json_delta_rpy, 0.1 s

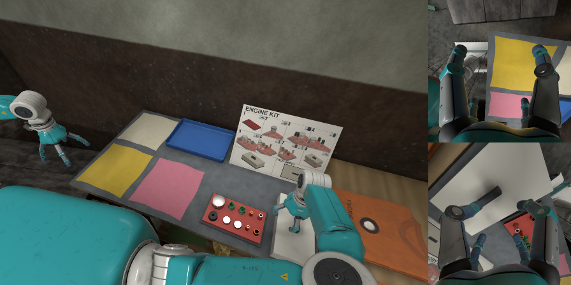R 314 -597 113, 1 0 -100, -6 100 0, 78, tips 0 -45 123, 46 0 123, 0 46 123, -46 0 123. L 342 268 203, 0 0 -100, 71 70 0, 126, tips 0 73 123, 73 0 123, 0 -73 123, -73 0 123. Base. Camera -24 -373 782, 68 12 -72, 20 -98 3

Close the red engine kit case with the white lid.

{"right": {"position": {"x": -0.9, "y": -9.8, "z": -0.8}, "rotation": {"roll": 0.1, "pitch": 0.0, "yaw": -2.5}, "grip": 0.62}}
